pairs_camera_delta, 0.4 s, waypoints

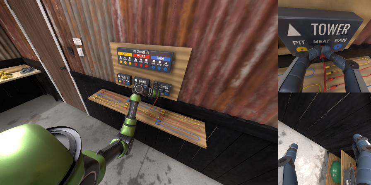R 379 579 531, 61 2 79, 67 -56 -49, 126, tips 0 -75 146, 12 74 147, -12 74 147. L 177 2 765, 60 -1 80, 76 34 -56, 0, tips 0 5 142, 12 5 141, -12 -13 147. Base. Head 27 34. Camera 1515, 0 -83 -56

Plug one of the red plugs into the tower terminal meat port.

R: position x=+0 y=+0 z=+1 rotation rx=+0.0 ry=-0.1 rz=+0.1 thumb thumb_x=+0 thumb_y=+0 thumb_z=+0 index index_x=+0 index_y=+0 index_z=+0 middle middle_x=+0 middle_y=+0 middle_z=+0 | L: position x=-3 y=+0 z=-4 rotation rx=+0.3 ry=+0.3 rz=-0.1 thumb thumb_x=+0 thumb_y=-28 thumb_z=-20 index index_x=+0 index_y=+13 index_z=-9 middle middle_x=+0 middle_y=+31 middle_z=-16 | base forward=+0 left=+1 turn_left=+0.0
